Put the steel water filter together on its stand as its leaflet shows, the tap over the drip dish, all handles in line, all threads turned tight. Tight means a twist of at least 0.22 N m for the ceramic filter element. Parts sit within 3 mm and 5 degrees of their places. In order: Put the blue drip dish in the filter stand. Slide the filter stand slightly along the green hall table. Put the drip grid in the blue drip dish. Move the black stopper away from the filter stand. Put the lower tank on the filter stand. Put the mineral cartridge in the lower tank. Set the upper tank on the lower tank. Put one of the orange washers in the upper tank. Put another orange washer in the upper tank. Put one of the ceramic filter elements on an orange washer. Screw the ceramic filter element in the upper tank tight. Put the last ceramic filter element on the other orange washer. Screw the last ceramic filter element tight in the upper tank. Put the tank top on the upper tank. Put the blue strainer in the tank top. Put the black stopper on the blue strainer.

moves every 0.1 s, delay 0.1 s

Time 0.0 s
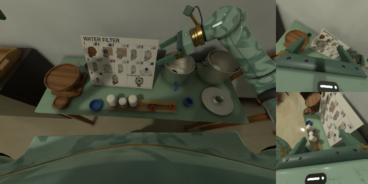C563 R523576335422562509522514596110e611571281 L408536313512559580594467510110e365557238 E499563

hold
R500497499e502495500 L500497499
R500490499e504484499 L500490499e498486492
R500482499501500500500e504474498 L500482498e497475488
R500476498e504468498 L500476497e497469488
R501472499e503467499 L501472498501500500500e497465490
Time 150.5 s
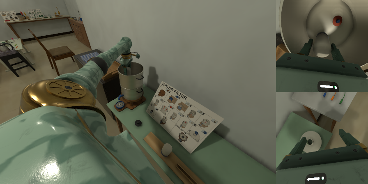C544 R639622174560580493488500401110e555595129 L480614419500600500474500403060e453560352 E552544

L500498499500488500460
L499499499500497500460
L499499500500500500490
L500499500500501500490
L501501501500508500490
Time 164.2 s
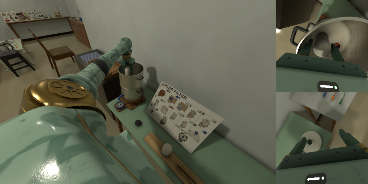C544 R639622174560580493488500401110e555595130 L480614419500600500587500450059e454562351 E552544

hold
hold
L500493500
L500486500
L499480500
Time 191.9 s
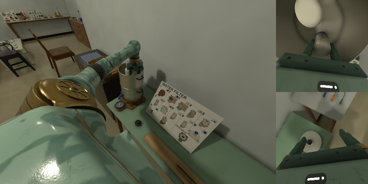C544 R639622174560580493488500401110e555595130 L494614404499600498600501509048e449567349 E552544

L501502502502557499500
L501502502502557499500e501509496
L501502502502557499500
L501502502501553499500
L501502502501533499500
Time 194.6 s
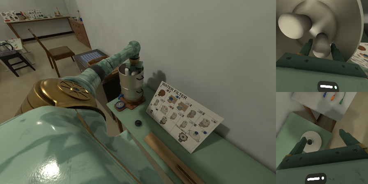C544 R639622174560580493488500401110e555595129 L494615404500600500598500478060e448568348 E552544

L500500499499446499500
L500500499499447500500
L499499500499446500500
L499499500499446500500e499499500
L500500500500446500500
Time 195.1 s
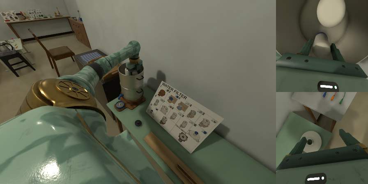C544 R639622174560580493488500401110e555595129 L494614404500600500571500571060e447566349 E552544

L501500499500446500500
L500499500499447499500
L499499500499447499500
L499500500499446499500
L500500499500446499500
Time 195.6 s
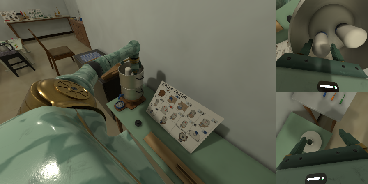C544 R639621174560580493488500401110e555595129 L494614404500600500479500598060e446564349 E552544

L500499499499446500500
L500499500499446500500
L500500500499446499500
L500500500500446499500
L500499500500449500500
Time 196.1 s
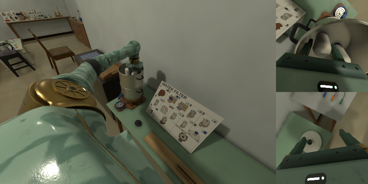C544 R639622174560580493488500401110e555595129 L494614404500600500406500534060e445562350 E552544

L500498499499460500500
L499497498499474499500
L499498498500487499500
L499499499500495500460
L500499500500500500460
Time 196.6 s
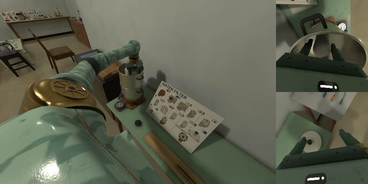C544 R639621174560580493488500401110e555595129 L494614403500600500402500481060e444560350 E552544

L501500500500503500460
L500503501500509500490
L500506502500518500490
L500507502501534500490
L500507502501548500500
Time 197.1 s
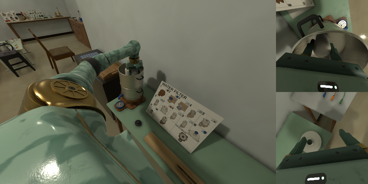C544 R639622174560580493488500401110e555595130 L494614404500600500400500501049e445560351 E552544

L500507502501555501500
L500507502501556501500
L500507502501557501500
L500506502501557501500
L499506502501556501500
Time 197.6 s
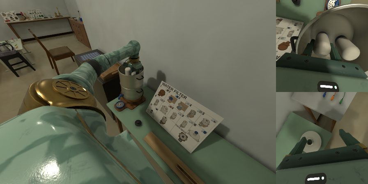C544 R639622174560580493488500401110e555595130 L494614404500600499447501585048e446562351 E552544

L499506502502556500500e502509498
L500506502502556500500
L500506502502556500500
L500506502502556500500
L500506502502557500500
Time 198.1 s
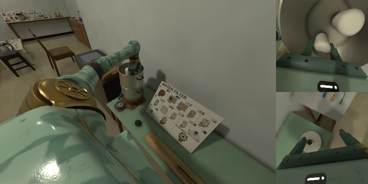C544 R639622174560580493488500401110e555595130 L494614404500600499545501589048e447565350 E552544

L500506502502557500500
L500506502503556500500
L500506502503556500500
L500505502502556499500
L500505502501556500500
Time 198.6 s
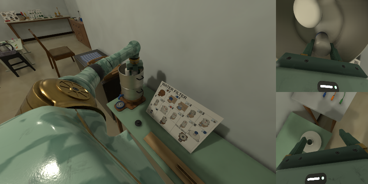C544 R639622174560580493488500401110e555595130 L494614404499600499600501507048e448567349 E552544

L500505502501554500500
L500505502501543500500
L500505502501530500500
L499505502501520500500
L499505502501514499500
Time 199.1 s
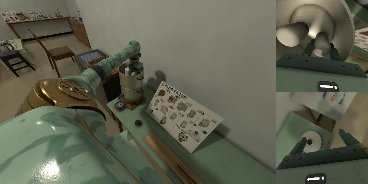C544 R639622174560580493488500401110e555595130 L494614404500600499577500436048e449568349 E552544

L500505502501509499500
hold
hold
L500503501501501500511
L500501500500500500500
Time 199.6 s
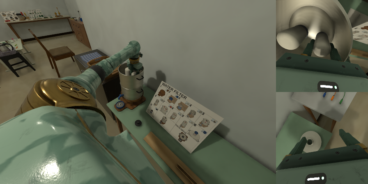C544 R639622174560580493488500401110e555595130 L494614404500600499571500429048e449569349 E552544

L500500500
hold
hold
hold
hold
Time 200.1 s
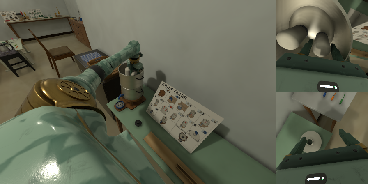C544 R639622174560580493488500401110e555595129 L494614403500600499571500429059e449568348 E552544

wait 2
E499500
E487500
E464500
E433500
E402501
E376501
